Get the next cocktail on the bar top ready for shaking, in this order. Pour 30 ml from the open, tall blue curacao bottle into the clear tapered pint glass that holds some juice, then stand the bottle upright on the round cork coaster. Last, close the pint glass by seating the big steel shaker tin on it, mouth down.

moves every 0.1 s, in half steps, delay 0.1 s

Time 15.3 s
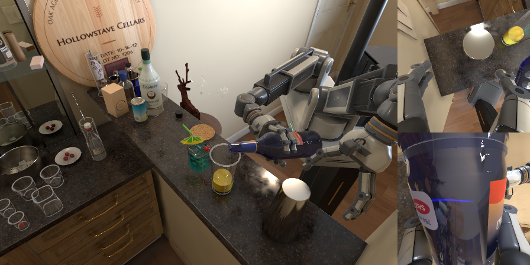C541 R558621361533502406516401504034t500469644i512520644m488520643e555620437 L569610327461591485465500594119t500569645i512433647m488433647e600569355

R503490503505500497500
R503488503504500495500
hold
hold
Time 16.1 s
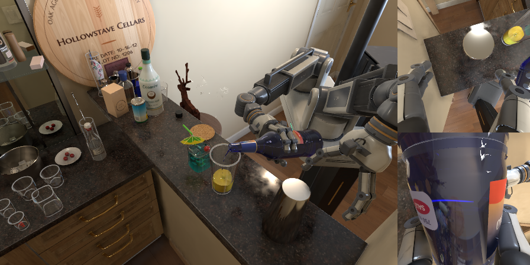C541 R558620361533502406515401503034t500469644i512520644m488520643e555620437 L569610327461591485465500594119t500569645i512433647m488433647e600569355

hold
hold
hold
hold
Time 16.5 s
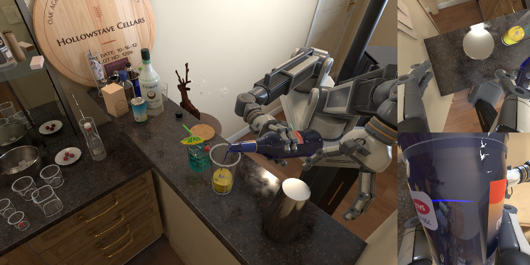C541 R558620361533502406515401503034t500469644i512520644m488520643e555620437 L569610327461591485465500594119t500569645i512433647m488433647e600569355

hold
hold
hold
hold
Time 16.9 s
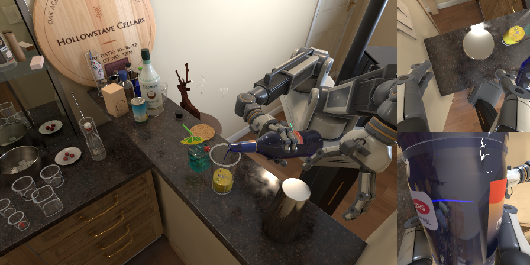C541 R558620361533502406515401503034t500469644i512520644m488520643e555620437 L569610327461591485465500594119t500569645i512433647m488433647e600569355

hold
hold
hold
hold
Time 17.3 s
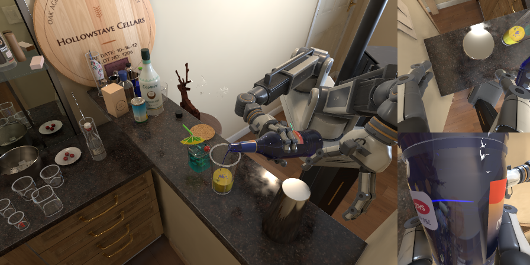C541 R558620361533502406515401503034t500469644i512520644m488520643e555620437 L569610327461591485465500594119t500569645i512433647m488433647e600569355

hold
hold
hold
hold
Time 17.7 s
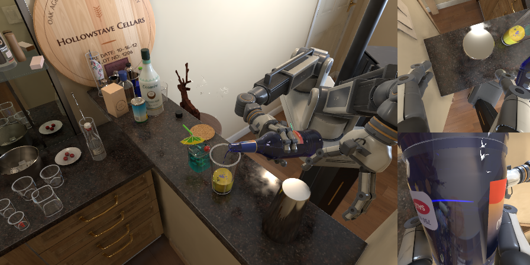C541 R558620361533502406515401503034t500469644i512520644m488520643e555620437 L569610327461591485465500594119t500569645i512433647m488433647e600569355

hold
R501492503505500497500
R501490503
hold
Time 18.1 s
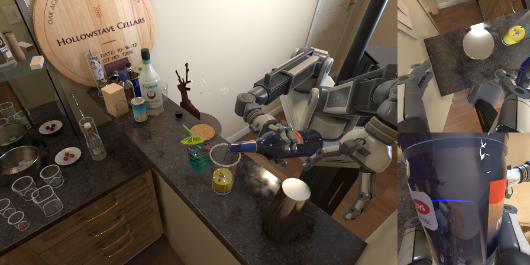C541 R558620361533502406514401503034t500469644i512520644m488520643e555619437 L569610327461591485465500594119t500569645i512433647m488433647e600569355

hold
hold
hold
hold
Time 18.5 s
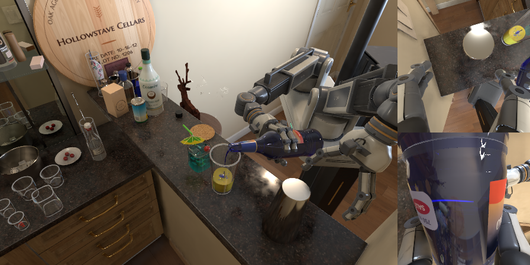C541 R558620361533502406514401503034t500469644i512520644m488520643e555619437 L569610327461591485465500594119t500569645i512433647m488433647e600569355

hold
hold
hold
hold
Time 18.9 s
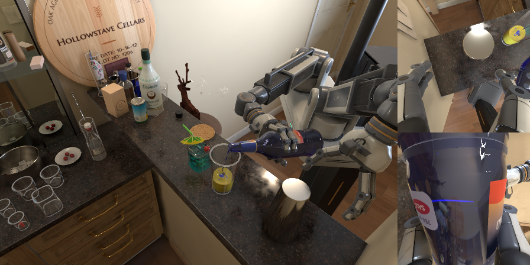C541 R558620361533502406514401503034t500469644i512520644m488520643e555619437 L569610327461591485465500594119t500569645i512433647m488433647e600569355

hold
hold
hold
hold
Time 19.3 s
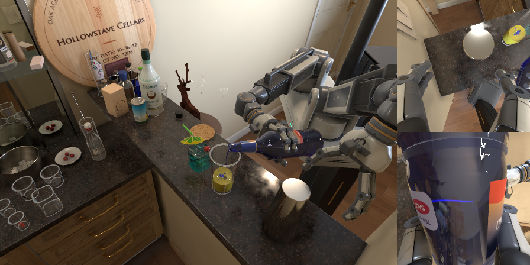C541 R558620361533502406514401503034t500469644i512520644m488520643e555619437 L569610327461591485465500594119t500569645i512433647m488433647e600569355

hold
hold
hold
hold
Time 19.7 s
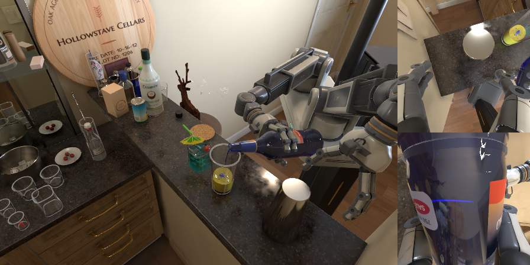C541 R558620361533502406514401503034t500469644i512520644m488520643e555619437 L569610327461591485465500594119t500569645i512433647m488433647e600569355

hold
hold
hold
hold
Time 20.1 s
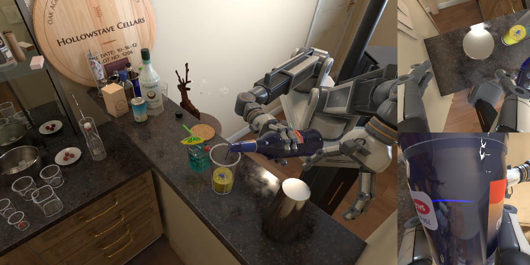C541 R558620361533502406514401503034t500469644i512520644m488520643e555619437 L569610327461591485465500594119t500569645i512433647m488433647e600569355

hold
hold
hold
hold
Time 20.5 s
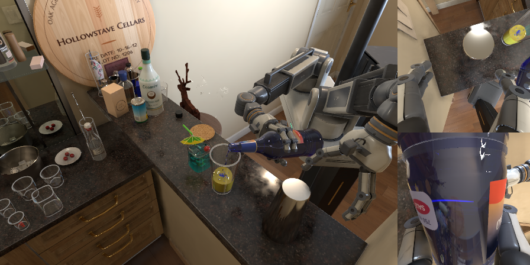C541 R558620361533502406514401503034t500469644i512520644m488520643e555619437 L569610327461591485465500594119t500569645i512433647m488433647e600569355

hold
hold
hold
hold
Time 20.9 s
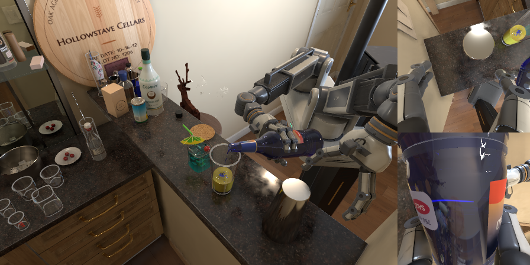C541 R558620361533502406514401503034t500469644i512520644m488520643e555619437 L569610327461591485465500594119t500569645i512433647m488433647e600569355

hold
hold
hold
hold
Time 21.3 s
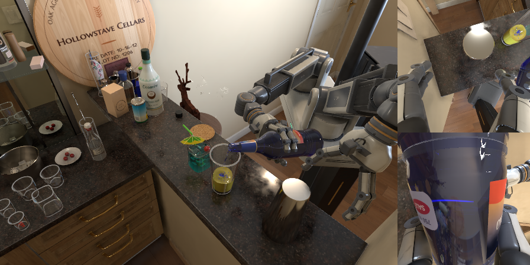C541 R558620361533502406514401503034t500469644i512520644m488520643e555619437 L569610327461591485465500594119t500569645i512433647m488433647e600569355

hold
hold
hold
hold
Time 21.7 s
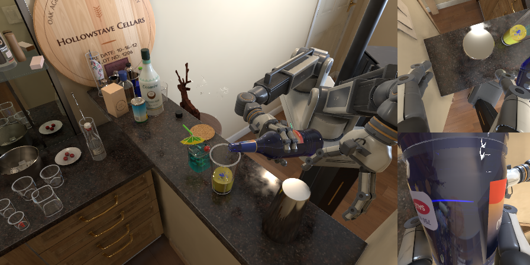C541 R558620361533502406514401503034t500469644i512520644m488520643e555619437 L569610327461591485465500594119t500569645i512433647m488433647e600569355

R499510502501500509500
R497524503497500520500
R493526502497500527500
R491520501498500525500
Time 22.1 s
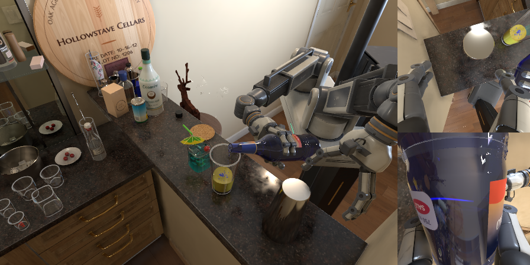C541 R557624361533503406524403505034t500469644i512520644m488520643e555621437 L569610327461591485465500594119t500569645i512433647m488433647e600569355

R496508501499500515500
hold
hold
R503494503504500499500
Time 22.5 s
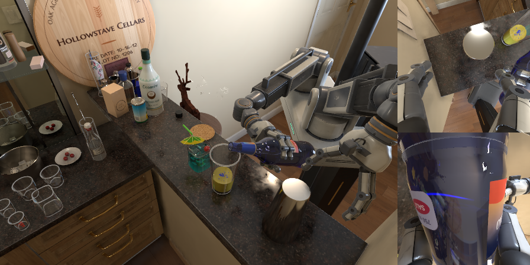C541 R556627361532504405533406508034t500469644i512520644m488520643e554624437 L569610327461591485465500594119t500569645i512433647m488433647e600569355

hold
hold
hold
hold
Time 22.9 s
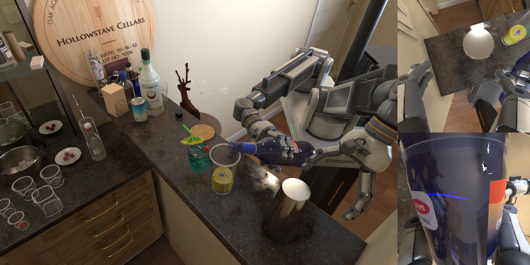C541 R556627361532504405533406507034t500469644i512520644m488520643e554624437 L569610327461591485465500594119t500569645i512433647m488433647e600569355

hold
hold
R494492513508506503500
R488490523514514509500
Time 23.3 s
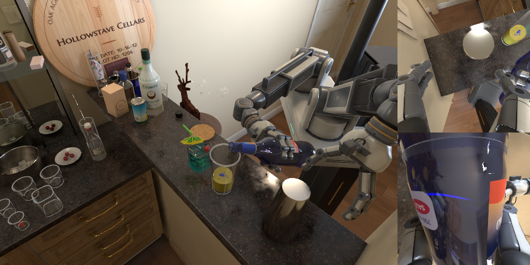C541 R556627361532505405534406507034t500469644i512520644m488520643e554624437 L569610327461591485465500594119t500569645i512433647m488433647e600569355

R481486532517522512500
R477486537520526515500
R470486538521528518500
R468488540521528518500
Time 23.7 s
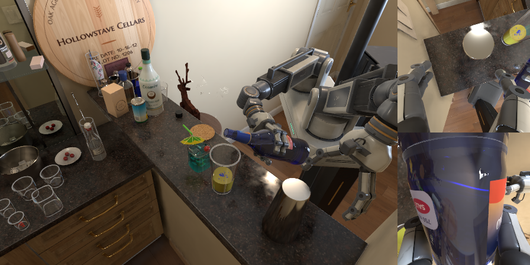C541 R551626367515517403543410491034t500469644i512520644m488520643e559617443 L569610327461591485465500594119t500569645i512433647m488433647e600569355

R466488539520528515500
R464490538520530515500
R459490539521530518500
R459488539521530518500
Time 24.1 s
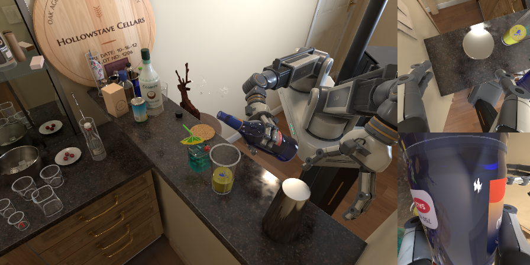C541 R542625375492530405551419470034t500469644i512520644m488520643e564611450 L569610327461591485465500594119t500569645i512433647m488433647e600569355

R459490541521530518500
R459490541521530518500
R458490543520530517500
R457488545520530517500
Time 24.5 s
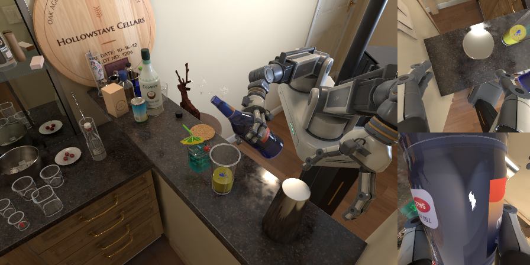C541 R532624383467539414553432449034t500469644i512520644m488520643e569606453 L569610327461591485465500594119t500569645i512433647m488433647e600569355

R457490547520530517500
R457488547521530518500
R457486547521530518500
R459486545520530517500
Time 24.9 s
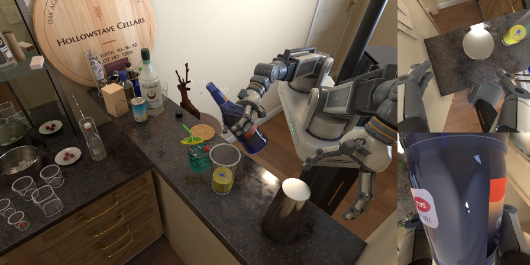C541 R523623392445542428550447431034t500470644i512520644m488520643e573603454 L569610327461591485465500594119t500569645i512433647m488433647e600569355

R461486548519530519500
R461486548519530519500
R461486548519530519500
R462486549517530518500
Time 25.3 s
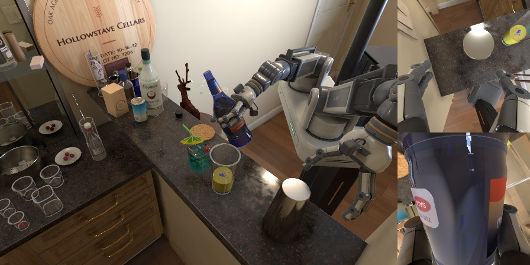C541 R513622402425540447540463416034t500470644i512520644m488520643e575603453 L569610327461591485465500594119t500569645i512433647m488433647e600569355

R462486549517530518500
R462488549519530519500
R463488547519530519500
R465490547517530518500
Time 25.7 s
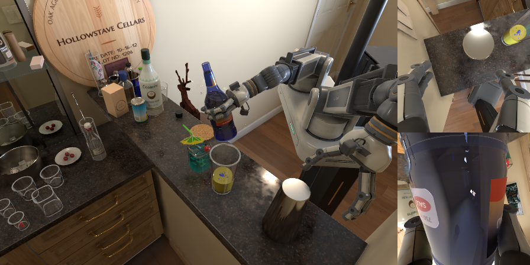C541 R504620411411532467527479406034t500470644i512520644m488520643e575605451 L569610327461591485465500594119t500569645i512433647m488433647e600569355

R465492547516530520500
R465494547516530520500
R469500542515526518500
R473504535512524515500
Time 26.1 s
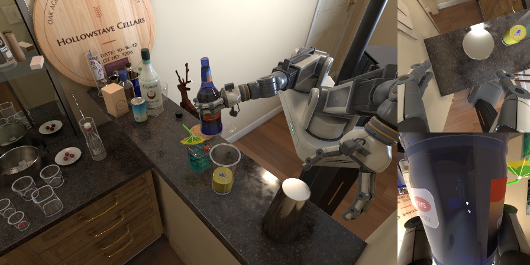C541 R496619421402519489509492401034t500470644i512520644m488520643e573610447 L569610327461591485465500594119t500569645i512433647m488433647e600569355

R480510527509518511500
R487514519506512506500
R494510513504506501500
hold
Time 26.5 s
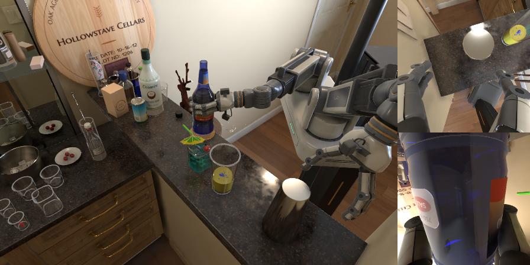C541 R492623426401510501499498400034t500470644i512520644m488520643e569617445 L569610327461591485465500594119t500569645i512433647m488433647e600569355

R503494503
hold
hold
R503494503497502497500
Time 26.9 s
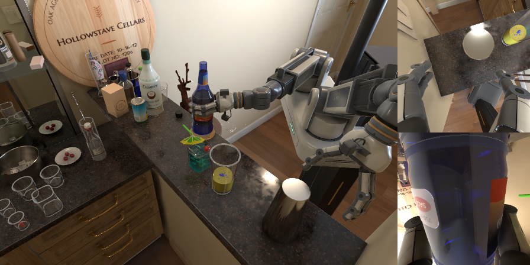C541 R492623426401510501499498400034t500470644i512520644m488520643e569618445 L569610327461591485465500594119t500569645i512433647m488433647e600569355

R502496501
R501498498499500496500
R501502498
R502504501
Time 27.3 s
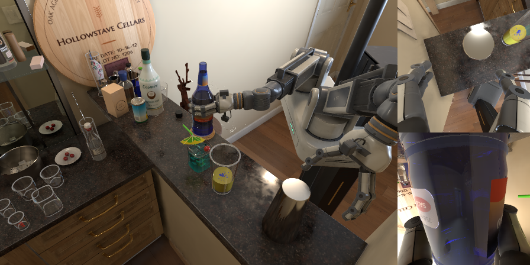C541 R492624425401511501498497400034t500470644i512520644m488520643e569618444 L569610327461591485465500594119t500569645i512433647m488433647e600569355

R503506503
R503504503
R501504503
R501504503
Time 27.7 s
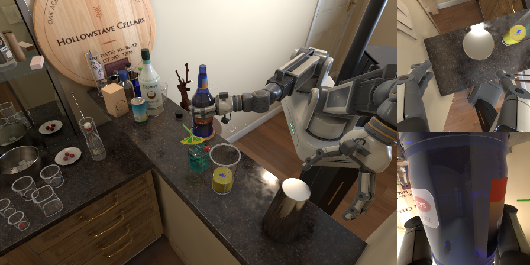C541 R492626425401511501498497400034t500470644i512520644m488520643e569620444 L569610327461591485465500594119t500569645i512433647m488433647e600569355

R503494503
hold
R501494503
hold
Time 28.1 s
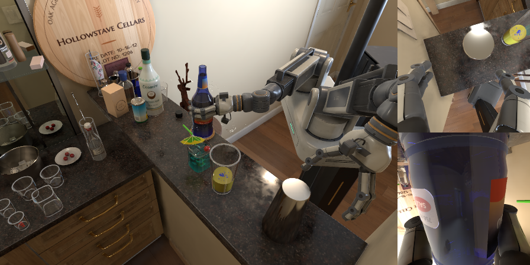C541 R492626425401511501498498400034t500470644i512520644m488520643e569620444 L569610327461591485465500594119t500569645i512433647m488433647e600569355

hold
hold
Rt500530490i500482495m500489498 L501496503
R501498503498500499500t500515496i500491498m500495499 L496496505
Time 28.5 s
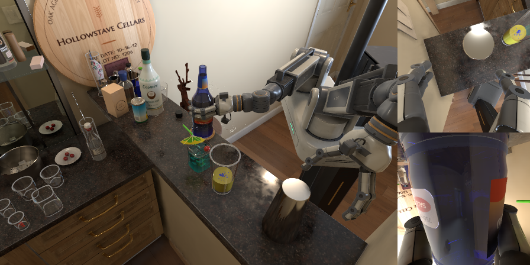C541 R492626425401511501498498400034t500470644i512520644m488520643e569620444 L569610327461591485465500594119t500569645i512433647m488433647e600569355

Rt500499500i500500501m500500501 L490496509
Rt500498500i500501500m500501500 L486496510
Rt500498500i500502500m500502500 L484496509
Rt500499500i500503500m500503500 L482494511
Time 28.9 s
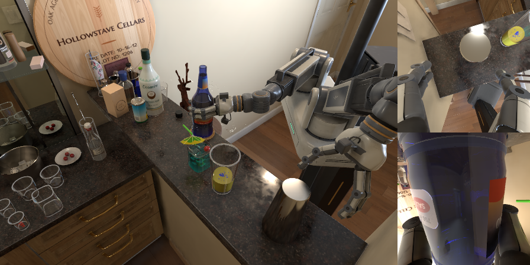C541 R492626425401511501498497400040t500465644i512523645m488523643e569620444 L567609328461591485465500594119t500569645i512433647m488433647e598569356

Rt500493501i500514501m500512502 L484494511
Rt500482501i500527502m500525503 L486496510
Rt500472500i500534501m500535501 L486496510
R501498503500500500500t500475500i500529501m500539498 L487496508
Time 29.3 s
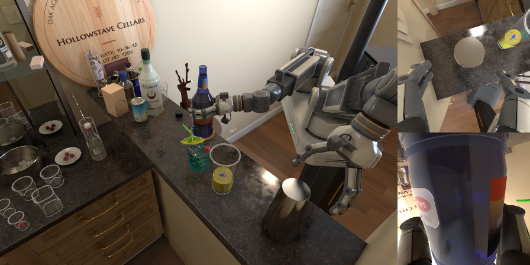C541 R492626425401511501498497400068t500455645i512540646m488539646e569620444 L563609330460591485465500594119t500569645i512433647m488433647e595568357

Rt500487500i500516500m500521499 L489496507
Rm500506500
hold
hold
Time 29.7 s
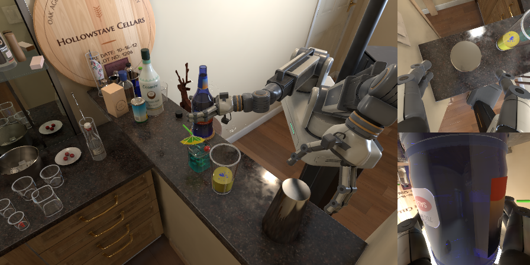C541 R492626425401511501498497400110t500436646i512561647m488565645e569620444 L561609330461591485465500594119t500569645i512433647m488433647e593568358

Ri500501500m500498501
R503496503 L499500502t500495500i500504500m500504500
R523492501 L493514502t500494500i500505500m500505500
R548488501 L485530501i500505500m500505500
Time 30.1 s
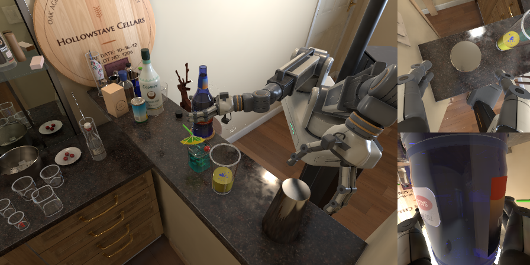C541 R492626425401511502498497400109t500437646i512562647m488563646e569620444 L561610330460591485465500594115t500567646i512435647m488435647e593568358

R567484502499498496500 L479544499t500497500i500505500m500505500
R575480502500498487500 L478548497t500498500i500505500m500505500
R573476504503494478500 L478546497t500498500i500505500m500505500
R562474504504492470500 L479540499t500498500i500505500m500505500
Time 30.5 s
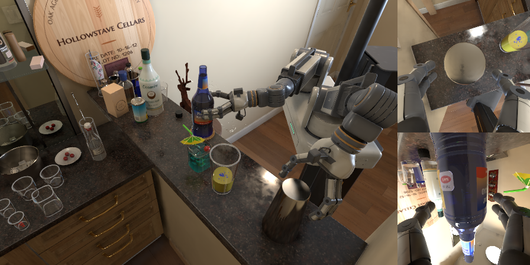C541 R506623425401517500499498400109t500437646i512562647m488562647e579616445 L557619329460591486466500594104t500562646i512441647m488441647e590576358

R551474507503490467500 L483534501t500497500i500505500m500505500
R542474506503488465500 L487526500t500497500i500505500m500505500
R536472506503488465500 L494514500t500496500i500505500m500505500
R531472508503490465500 Lt500496500i500505500m500505500
